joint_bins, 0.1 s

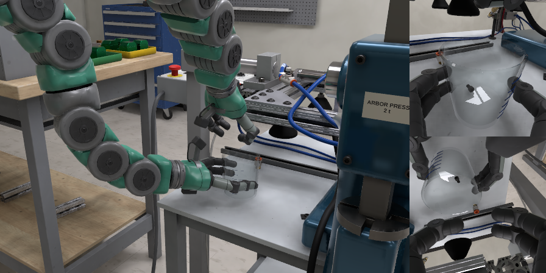R joints -38 17 22 16 -23 10 -82, 827 -11 129, 48 21 -85, -12 98 17, 33, tips 0 -26 129, 12 24 130, -12 24 131. L joints -26 23 12 27 -12 -24 82, 823 -36 41, 93 -30 -23, -31 -95 0, 74, tips 0 49 145, 12 -42 147, -12 -42 147. Camera 191 -585 445, 65 68 -35, 72 -69 0

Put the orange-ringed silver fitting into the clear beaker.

142 128 112 133 115 122 167 65 128 128 128 128 128 128 128 128 128 128 128 128 128 128 128 128 120 128 128 128 128 128 128 128 128 128
